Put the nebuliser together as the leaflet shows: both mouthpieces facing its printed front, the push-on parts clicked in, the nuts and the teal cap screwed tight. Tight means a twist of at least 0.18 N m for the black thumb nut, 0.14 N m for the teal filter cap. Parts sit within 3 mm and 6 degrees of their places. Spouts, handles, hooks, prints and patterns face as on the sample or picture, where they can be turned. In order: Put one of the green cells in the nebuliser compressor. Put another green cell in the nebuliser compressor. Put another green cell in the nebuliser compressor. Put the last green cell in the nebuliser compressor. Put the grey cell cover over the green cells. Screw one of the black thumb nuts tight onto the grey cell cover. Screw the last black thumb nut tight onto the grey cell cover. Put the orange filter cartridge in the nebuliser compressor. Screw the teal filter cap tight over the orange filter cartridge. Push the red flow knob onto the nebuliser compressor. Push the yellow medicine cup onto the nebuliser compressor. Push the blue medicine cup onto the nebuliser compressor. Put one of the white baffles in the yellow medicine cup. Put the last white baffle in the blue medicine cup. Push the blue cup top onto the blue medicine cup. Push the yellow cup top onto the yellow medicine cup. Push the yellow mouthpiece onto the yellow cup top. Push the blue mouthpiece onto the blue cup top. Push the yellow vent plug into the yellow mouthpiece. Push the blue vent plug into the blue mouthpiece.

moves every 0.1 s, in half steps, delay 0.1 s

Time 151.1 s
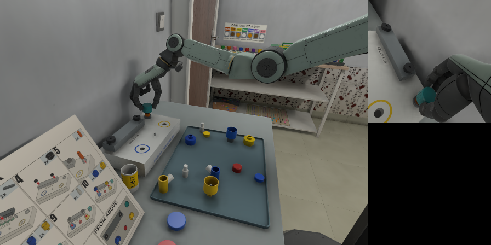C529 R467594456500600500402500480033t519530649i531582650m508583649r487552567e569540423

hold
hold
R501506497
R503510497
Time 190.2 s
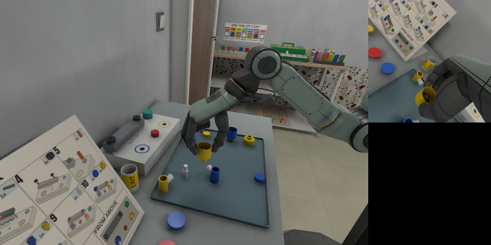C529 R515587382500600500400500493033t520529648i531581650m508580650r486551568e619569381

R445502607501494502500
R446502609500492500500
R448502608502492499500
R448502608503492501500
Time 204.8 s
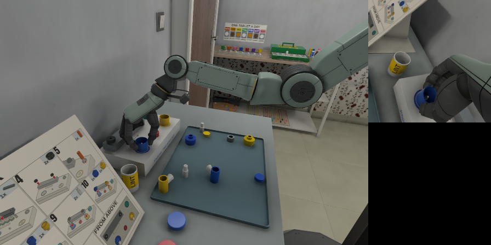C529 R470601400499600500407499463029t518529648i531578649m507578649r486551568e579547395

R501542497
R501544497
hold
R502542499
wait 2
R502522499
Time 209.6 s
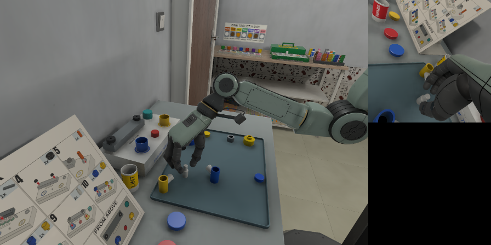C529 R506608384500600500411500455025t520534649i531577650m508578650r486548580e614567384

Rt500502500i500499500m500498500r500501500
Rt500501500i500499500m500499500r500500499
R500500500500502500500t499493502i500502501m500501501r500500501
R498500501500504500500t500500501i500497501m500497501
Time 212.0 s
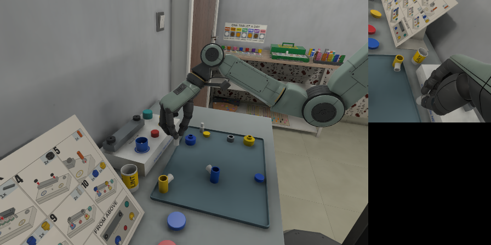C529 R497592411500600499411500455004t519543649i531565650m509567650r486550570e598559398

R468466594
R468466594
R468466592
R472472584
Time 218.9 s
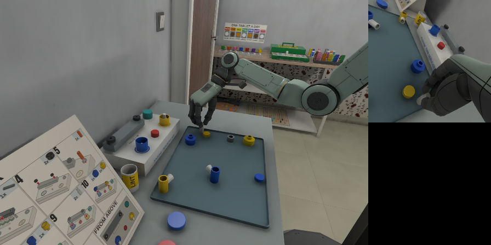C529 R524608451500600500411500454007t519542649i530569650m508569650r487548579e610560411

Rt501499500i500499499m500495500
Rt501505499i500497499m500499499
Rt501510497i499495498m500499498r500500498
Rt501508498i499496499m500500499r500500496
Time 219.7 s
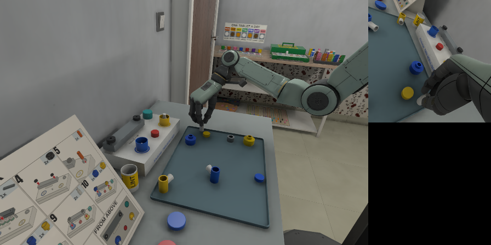C529 R523605451500600500410500455004t519543649i531566651m508567650r487548574e610560411

R450460453i499495498r500501498
R431462433
R420464422
R412464418
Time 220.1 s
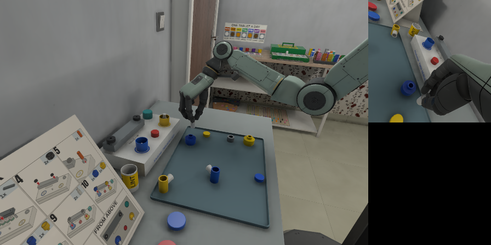C529 R509596437500600500410500455004t519543649i531566650m508567650r487550572e602558408

R411464416t501507498r500501499
R411464414m500497499
R411464414t502508498r500501498
R414464418
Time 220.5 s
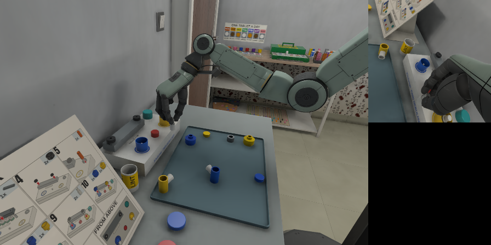C529 R491589421501600500410501455004t519543649i531566650m508567650r487550571e593554404

R418468423
R426474431
R440484441
R461506462
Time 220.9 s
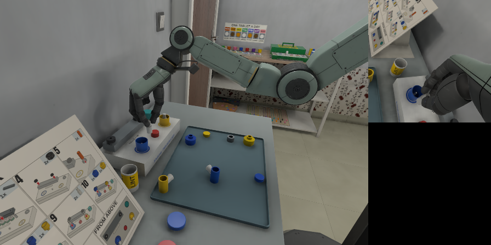C529 R473582403501600500411501455004t519544649i531566651m508567650r487551570e578545398

R480524483
R495522497
hold
hold
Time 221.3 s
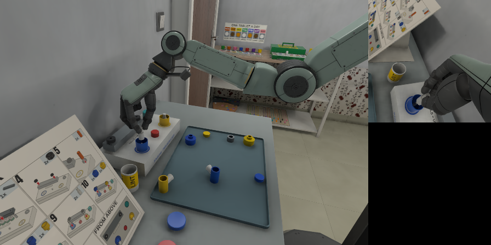C529 R470586400500600500411500455004t519544649i531566651m508567650r487551570e576544396

hold
R499504498
R497510499
R499514498
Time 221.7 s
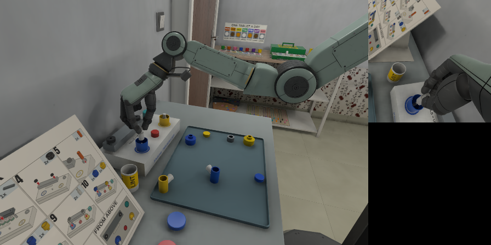C529 R470587400500600500410500455004t519544649i531566651m508567650r487551570e577544396

R500516500
R500520500
R500522500
R502522499
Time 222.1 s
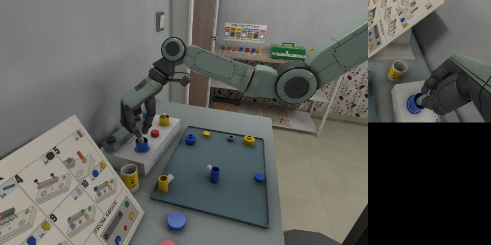C529 R470591400500600500411500455004t519544649i531566651m508567650r487551570e577545396

R500520500
R500518500
R500512500
hold
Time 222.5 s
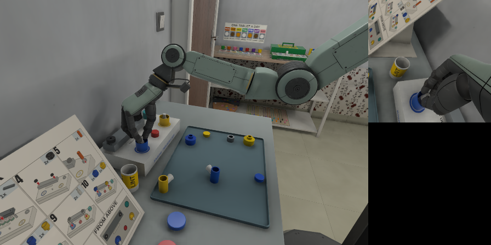C529 R470595400500600500410500455004t519544649i531566650m508567650r487551570e578545396

hold
R500502500500496500500t501504499i499497499m500499499
R500502500500494500500t499500500i500499500m500499500
R500502500500500500500t500499500i500501500m500501500
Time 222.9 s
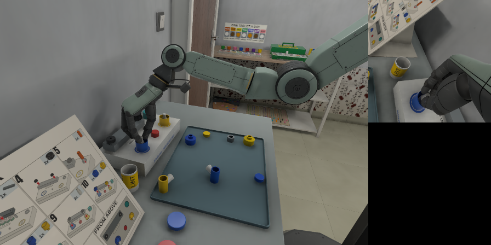C529 R470595400500600500411500454004t519543649i531566650m508567650r487551570e577545396

Rm500501500
R500502500500502500500t501499500i500502500m500502500
Rt501498500i500502500
Rt501494500i500507500m500505500r500500501
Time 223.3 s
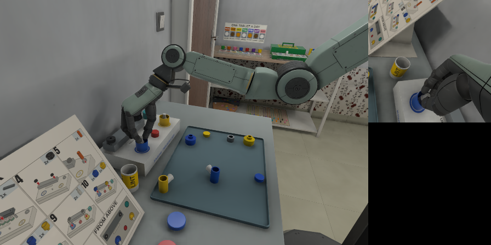C529 R470595400500600500411500455006t518542649i531567650m508569650r487551570e577545396

Rt501490500i500512500m500508500r500498505
Rt502489500i500513499r500499506
Rt502489500i499509499m500503500r500499506
Rt500498500i499500500m500501500r500499505
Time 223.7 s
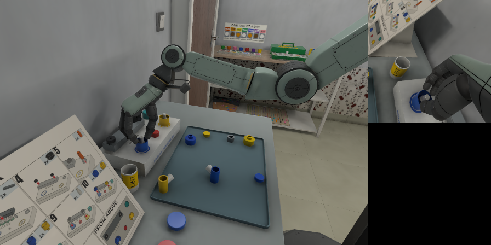C529 R470595400500600500411500455027t520532648i531580649m508576650r487549576e577545396

R500492500t499500500i500500501m500505500
R503472501t499497500i500503500m500510500
R513462509500496500500t500493500i500508500m500511500r500500501
R537470526500488500500t500490500i500510500m500510500
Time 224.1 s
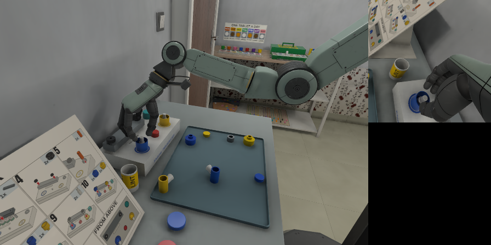C529 R470591401500600500411499454033t519530648i530581650m508583650r487548579e578545396

R562486544500482500500i500508500m500507500
R576498556500476500500t500495500
R583508560499470498500i500502500
R586512561499468498500
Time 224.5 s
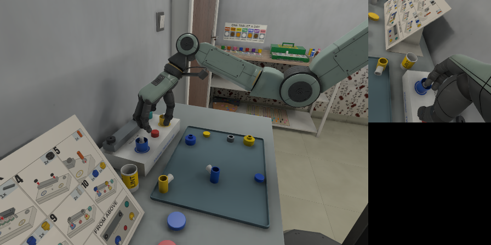C529 R484588410499600500419499441050t519522648i530590650m508591650r487548579e584549401

R586512561501466497500
R586516561501466497500
R578522557499470498500
R565534549499476498500
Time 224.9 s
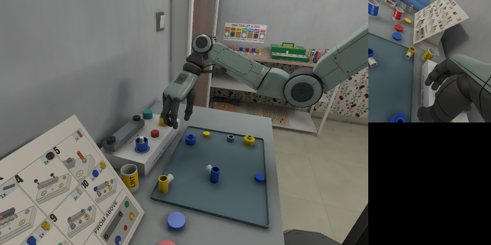C529 R505592425499600500438499422051t519521648i530591650m508592650r487548579e593552409

R548544533499482498500
R526546517499490498500
R508538506501496497500
R501520502
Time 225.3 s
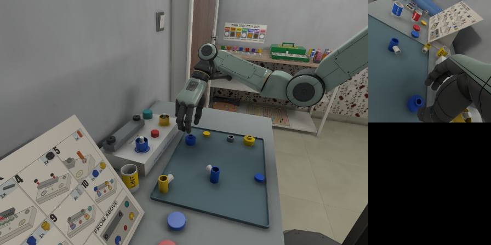C529 R511600430499600499445499417051t519521648i530591650m508592650r487548579e595553411

hold
R500498500500500500500
hold
R500504500
R499514498
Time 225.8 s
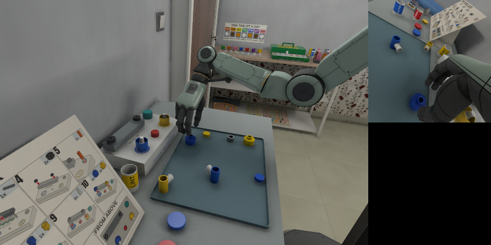C529 R511602430500600500445500416051t519521648i530591650m508592650r487548579e595553411

R499524498
R499532498
R500534500
R500532500
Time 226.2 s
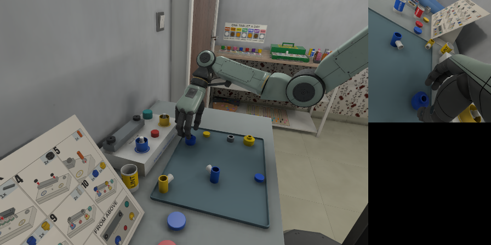C529 R511607430500600500445500416051t519521648i530591650m508592650r487548579e595553411

R500528500
R500522500
R500516500
hold
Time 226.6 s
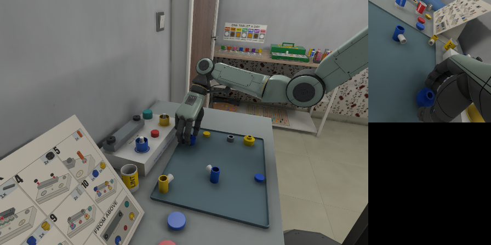C529 R511614430500600500445500416051t519521648i530591650m508592650r487548579e595553411

hold
hold
hold
R500502500500502500500t500503500i500498500m500497500
Rt500505500i500496500m500495500
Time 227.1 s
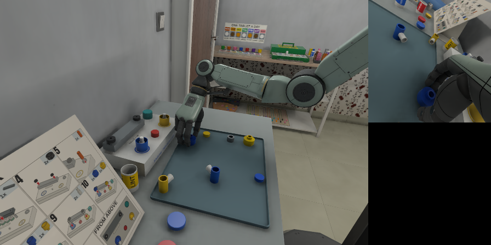C529 R511614430500600500445500417051t519521648i530591650m508592650r487548579e595553411

R502502499500500500500t500505500i500496500
R502500499500496500500t500504500i500496500m500495500
R500500500t500503500i500496500m500495500
R498500501500500500500t500503500i500496500m500495500
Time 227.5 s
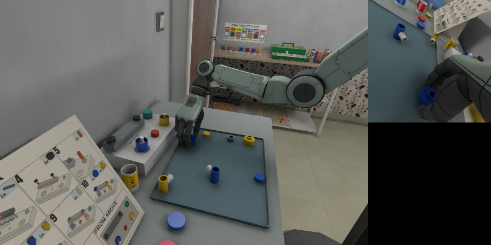C529 R511614430500600500446500416040t519526648i530586650m508585650r487548579e595553411

R500500500500502500500t500503500i500496500m500495500
Rt500499500i500496500m500501500
Ri500496500
Rt500504500i500500499m500498500
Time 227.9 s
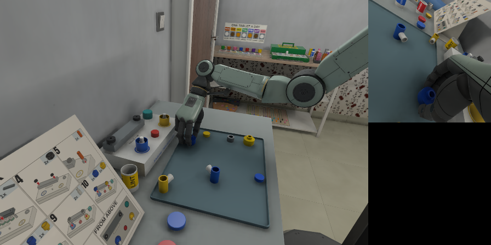C529 R511614430500600500445500416038t519526649i531582650m508583650r487548579e595553411

R500496500t501509499i500499500m500495499r500500498
R500478500t501508499m500496499r500500496
R497458499500502500500i500498500
R489440491500508500500t500506499i499497499m500496499r500500496
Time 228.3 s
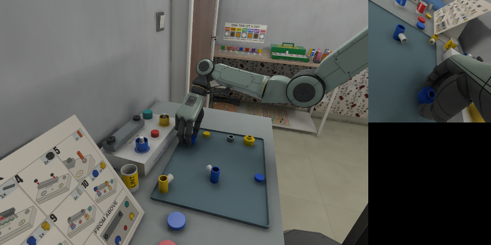C529 R511612430500600500445500416036t520528649i531583650m508583650r487548577e595553411

R475432480500516500500t500507499i499496499m500495499r500500497
R449434463500524500500t500508498r500500497
R425444446500532500500t500510498i500496499m500495498r500501497
R409452436499540498500t500511498i500495499m500494498r500501497
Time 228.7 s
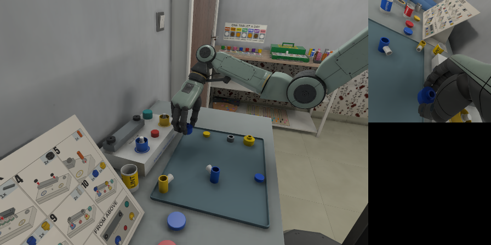C529 R505599425500600500436500423035t520528649i530582650m508582650r487548573e594553408

R406458433500542500500r500501497
R408462432501540502500r500501497
R412464437499538503500
R422474444499530503500
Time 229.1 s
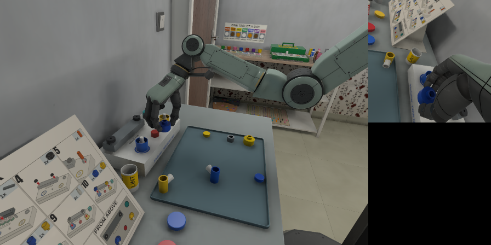C529 R485589411501600500416501446035t520528649i531582650m509582650r487550569e586550401

R433484454501522502500r500502499
R457506469501514502500
R478524484501506502500
R494522495501502502500
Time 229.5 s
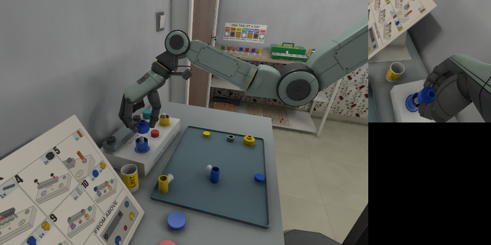C529 R471587401501600500407500463035t520528649i531582650m509582650r487552567e578546395

hold
hold
hold
R500506500
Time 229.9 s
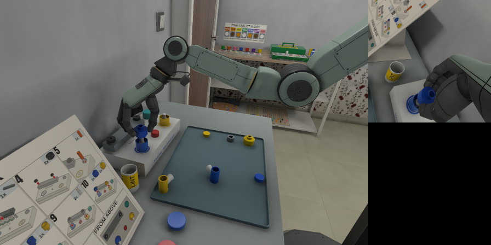C529 R470588400500600500407500463035t520528649i531582650m509582650r487552567e579546395

R500510500
R501512502
R501514502
R502518499
